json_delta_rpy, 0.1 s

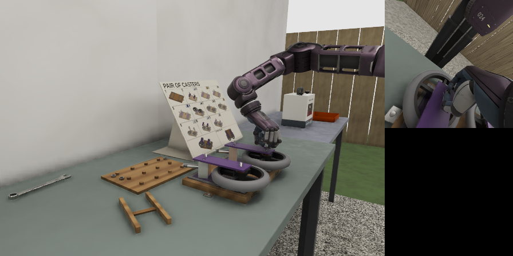R 433 -85 80, 0 0 -100, -94 35 0, 4, tips 14 27 90, 15 49 92, 5 37 62, -8 34 56, -18 33 50. Base. Camera 371 726 307, 34 -92 -21, -94 -35 1

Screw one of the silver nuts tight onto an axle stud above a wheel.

{"arm": {"grip": 0.06, "thumb": {"thumb_x": -0.1, "thumb_y": 2.1, "thumb_z": -0.2}, "index": {"index_x": -0.2, "index_y": 2.8, "index_z": -0.7}}}
